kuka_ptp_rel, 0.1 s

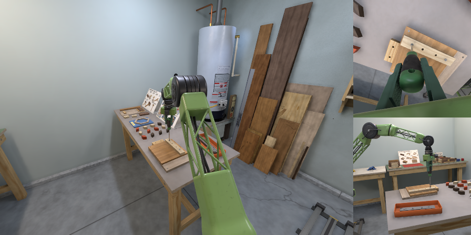R joints -3 44 65 0 70 32, 1023 52 201, 0 0 -100, -48 -88 0, 33. Torso joints 552. Base. Camera 31 178 670, 91 -17 -38, -19 -98 0

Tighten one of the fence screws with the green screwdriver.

PTP_REL {A1 0.01, A2 0.05, A3 -0.09, A4 0.03, A5 0.11, A6 8.68}
GRIP(23.5)
